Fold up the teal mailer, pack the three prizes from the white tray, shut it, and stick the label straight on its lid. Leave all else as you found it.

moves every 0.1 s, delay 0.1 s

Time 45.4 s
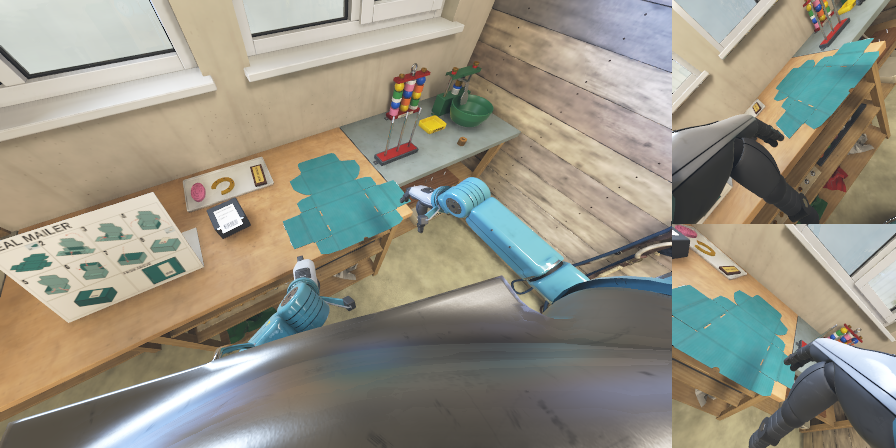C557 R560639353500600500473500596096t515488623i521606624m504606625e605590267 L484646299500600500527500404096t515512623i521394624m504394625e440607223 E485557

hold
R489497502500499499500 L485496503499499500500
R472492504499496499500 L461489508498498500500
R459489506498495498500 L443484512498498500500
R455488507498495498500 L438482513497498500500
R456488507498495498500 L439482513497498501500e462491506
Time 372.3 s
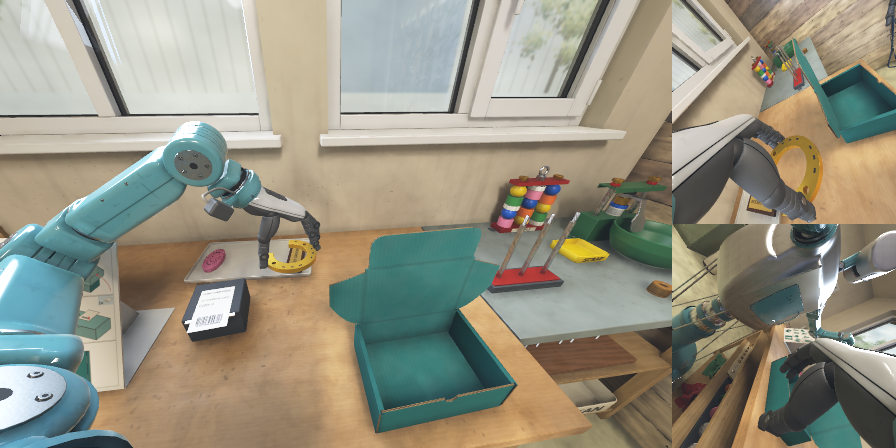C530 R599590264465586536407465491064t515507625i521587626m504586626e617580192 L481561334501600496415499447092t514506624i521398626m504398625e399550312 E532530

L536485452493522497500
L538489454494520497500
R500500500 L543503464498513498500
L548518476501505500500
L550530488504497501500
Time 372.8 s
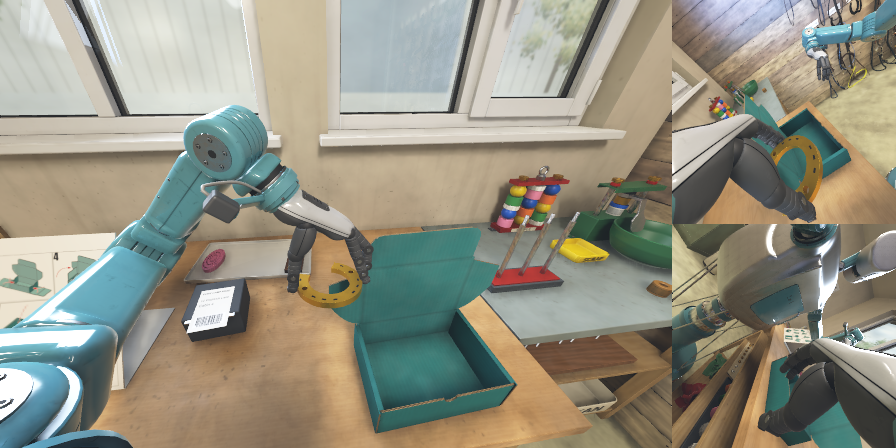C530 R599590264465586536407465491064t515507625i521587626m504586626e617580192 L501557310502599486402499479092t514506624i521398626m504398625e423556326 E532530

L549537496507492501500
L548540500508490500500
L548540500508490500500
L548540501508490501500
L546542502507491501500
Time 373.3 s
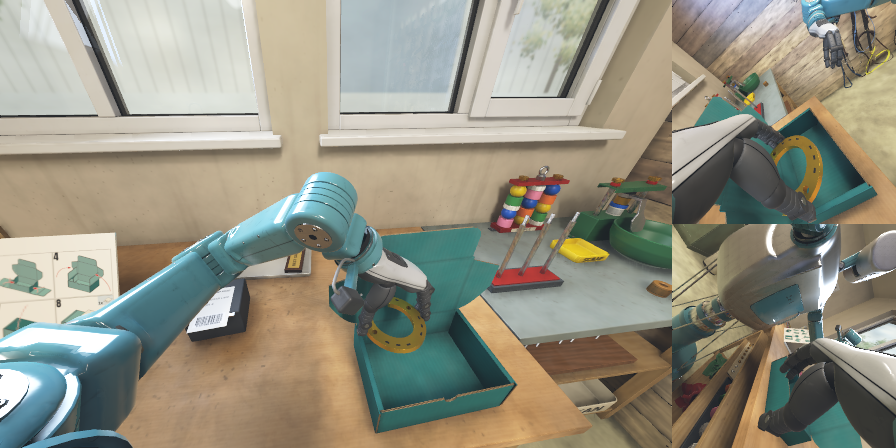C530 R599590264465587536407465491064t515507625i521587626m504586626e617580192 L527575307501600497405500468092t514506624i521398626m504398625e447564329 E532530

L538548506505494500500
L527553510504496500500
L513559509
L504559506
L499546503
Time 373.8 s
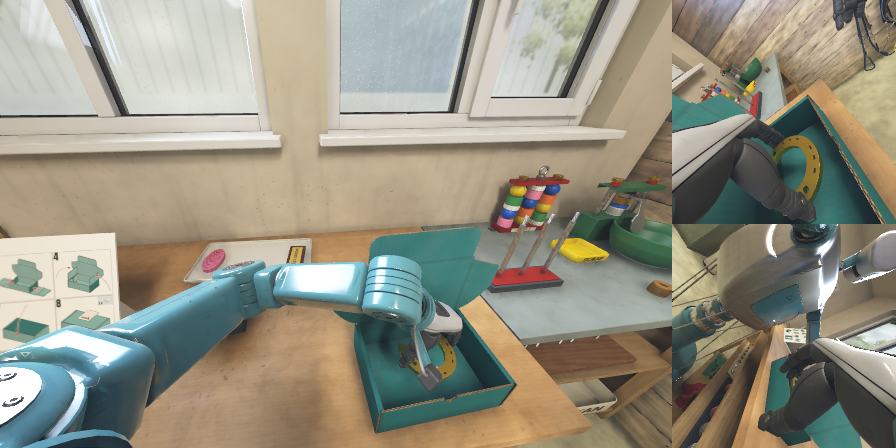C530 R599590264465586536407465491064t515507625i521587626m504586626e617580192 L544601310498600506409501459092t515506624i521398626m504398625e458576324 E532530

L499528502e490510495
L499516501
L499510501
hold
hold
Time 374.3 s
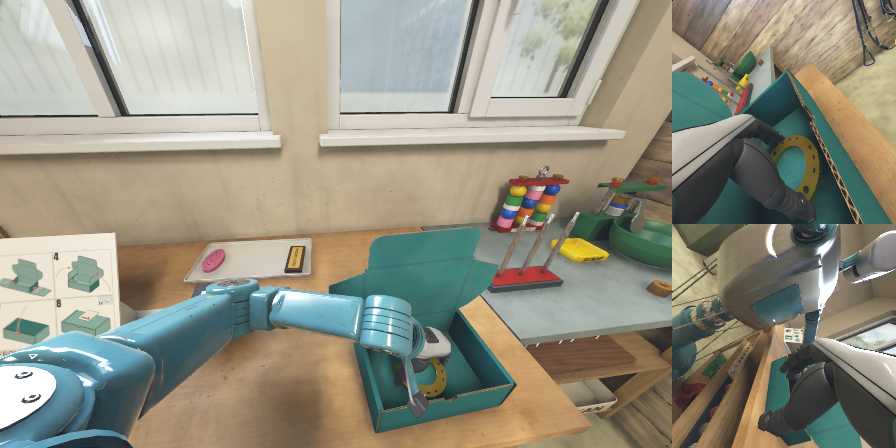C530 R599590264465586536407465491064t515507625i521587626m504586626e617580192 L544616311499600506409501459092t514506624i521398626m504399625e454582321 E532530

L500502500t500482502i499511503m501507501
Lt500494501i500504501m500502500
Lt500501500i500499500m500499500
Lt500501500
Lt500501500i500498499m500498500
L499501500t500501500m500497500
Lt501502500m500496500
Lm500496500
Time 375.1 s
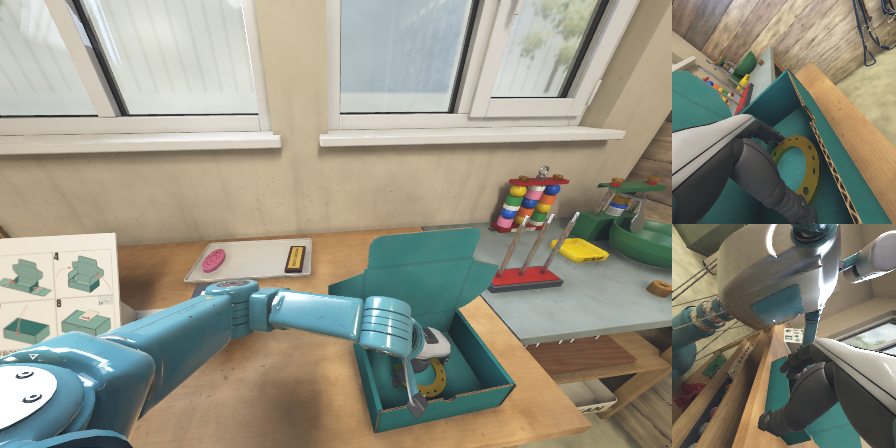C530 R599590264464586536407465491064t515507625i521587626m504586626e617580192 L544616311499600506409502459096t514510623i521398625m504397625e454582321 E532530

Lm500498500
Li500497499
Li500496499
hold
L500500500m500501500
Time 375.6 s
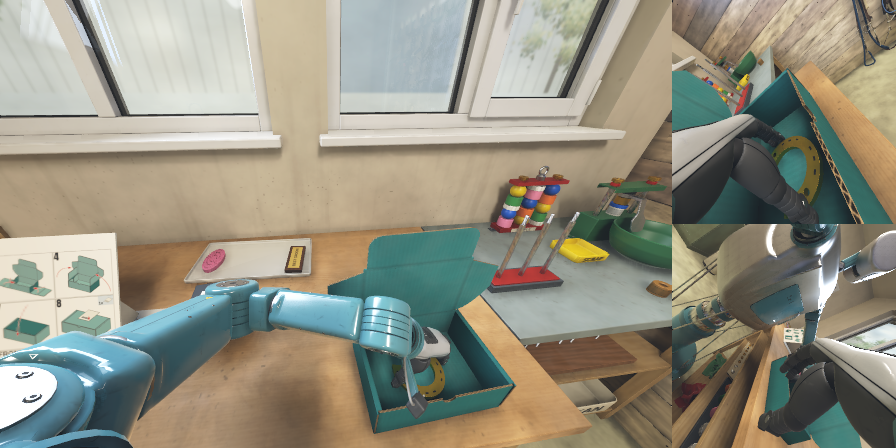C530 R599590264464586536407465491064t515507625i521587626m504586626e617580192 L544616311499600506409502459096t515511623i521397625m504393625e453582321 E532530

L500495500i501500500
L500486500i500501500
L501465500t500501499
L500447498t500501500i500499500
L493439495
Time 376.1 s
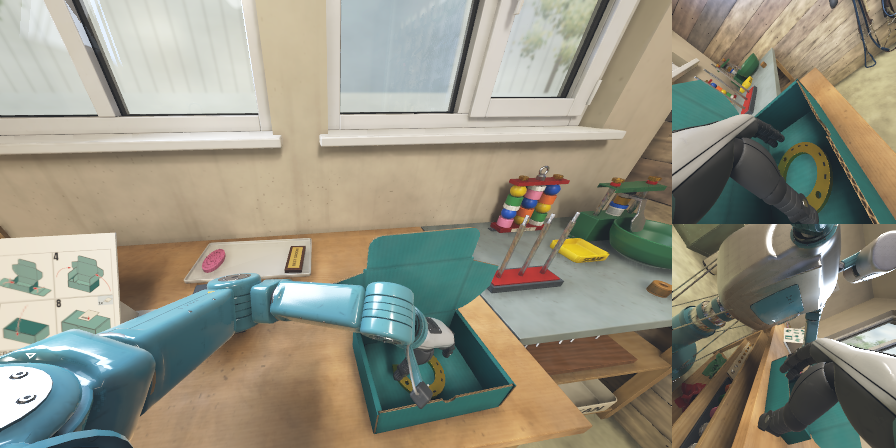C530 R599590264464586536407465491064t515507625i521587626m504586626e617580192 L544606311499600506409502459096t515511623i521396625m504394625e455580322 E532530

L484440492499501500500t500501500i500498500e505471514
L471447493496504499500e487473513
L459454496494507499500
L451458499492509499500
L449460499491510499500
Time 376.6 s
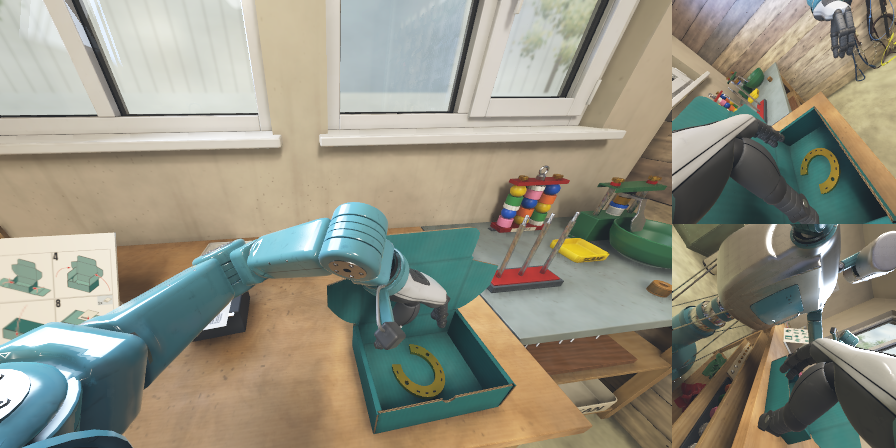C530 R599590264464586536407465491064t515507625i521587626m504586626e617580192 L530578308501600501406501465096t515512623i521396625m504394625e452566328 E532530

L449461499491510499500
L449461501492510499500
L448466508493509499500
L448474517494508499500
L453490531498505500500
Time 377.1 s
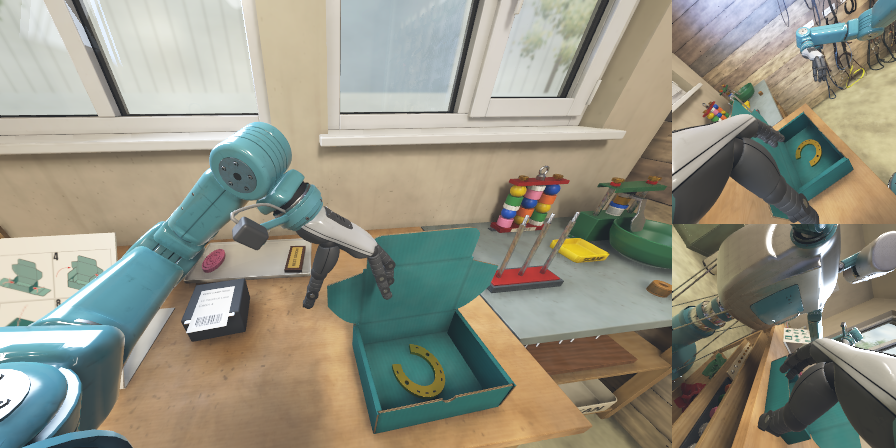C530 R599590264464586536407465491064t515507625i521587626m504586626e617580192 L503559309503599487402500482096t515512623i521396625m504394625e427557327 E532530

L460506543503502501500
L465516550505500502500
L467519552506499502500
L470520552507500501500
L473522553508501501500
